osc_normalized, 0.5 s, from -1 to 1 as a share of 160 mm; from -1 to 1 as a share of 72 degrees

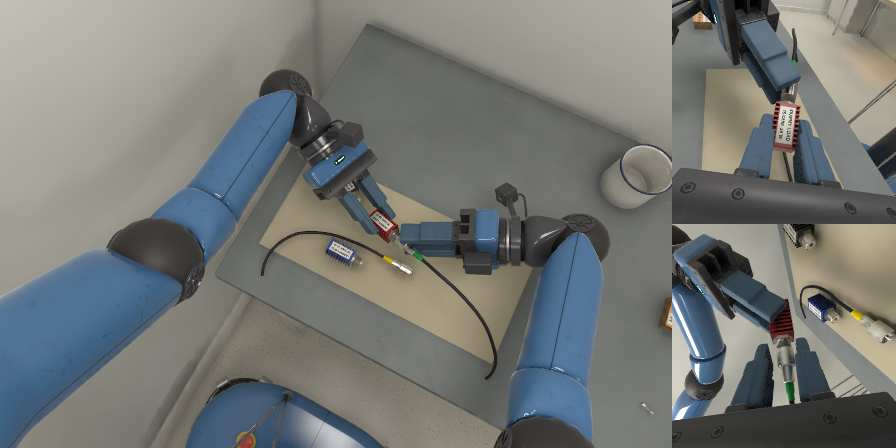R 518 11 114, -36 88 -31, -4 -35 -94, 26. L 527 68 101, -31 -85 -42, -94 34 0, 24. Base. Camera 268 3 871, 27 14 -95, 48 -88 0

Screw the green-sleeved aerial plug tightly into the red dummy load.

[0.001, 0.022, 0.011, -0.069, -0.194, 0.078, 0.45, 0.000, 0.000, 0.000, 0.000, 0.000, 0.000, 1.00, 0.000, 0.000, 0.000]
